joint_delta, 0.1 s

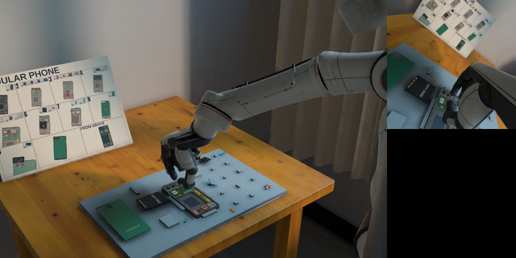R joints -35 -1 120 -39 34 38, 525 283 797, 0 0 -100, 98 19 0, 4, tips 25 48 155, 25 86 157, 9 61 104, -14 56 90, -31 56 82. Torso joints 283. Camera -494 671 1511, 82 -35 -45, -39 -92 0

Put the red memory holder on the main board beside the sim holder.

R500500501500499500500t500500500i500500500m500501501r500500503l501500503
